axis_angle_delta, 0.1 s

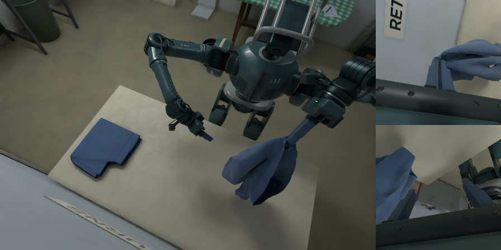R 405 -132 1102, -23 58 -78, -68 -67 -30, 91. L 499 111 1435, 69 -29 -66, -68 4 -73, 3. Base. Camera 822 -65 1915, -44 -16 -88, -41 91 4

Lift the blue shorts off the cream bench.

right position: 0.7 0.0 -0.5; rotation: 0.53 0.44 -0.73 5.6; gripper: 8.9
left position: -0.2 0.2 0.0; rotation: 0.78 -0.17 -0.60 8.4; gripper: 0.2
base: 0.0 0.0 0.0
